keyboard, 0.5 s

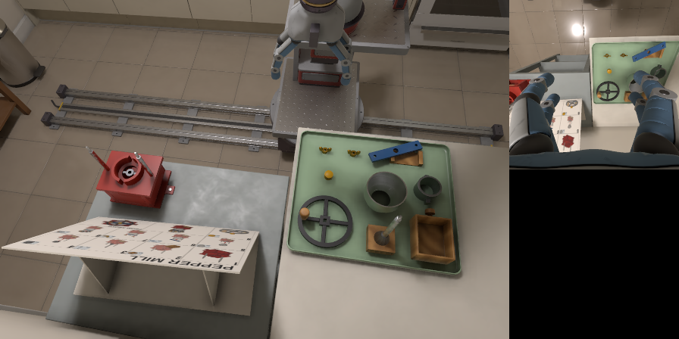R 75 521 494, 0 100 0, 99 0 -17, 117, tips 18 -67 147, 18 66 147, -18 66 147, -18 -67 147. Base. Camera 832, -6 88 46, 100 7 0

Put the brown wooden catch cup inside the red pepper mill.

> d83 f52 s65 x25 thumb 0 10 0 index 0 -10 0 middle 0 -10 0 ring 0 10 0
